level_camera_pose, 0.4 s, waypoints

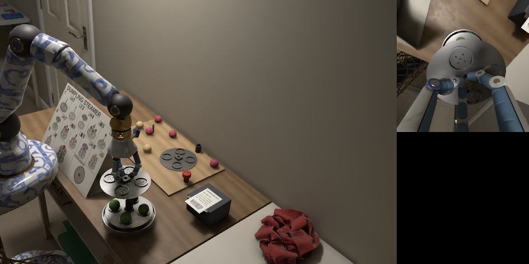R -171 807 972, 4 100 -7, 63 -8 -78, 14, tips 0 -6 144, 17 8 145, -17 9 146. Base. Camera 1861, 5 53 84, 100 -9 0
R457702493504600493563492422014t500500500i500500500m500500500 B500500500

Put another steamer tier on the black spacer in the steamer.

R460703496505600493563491422000t500508496i470494482m530493482
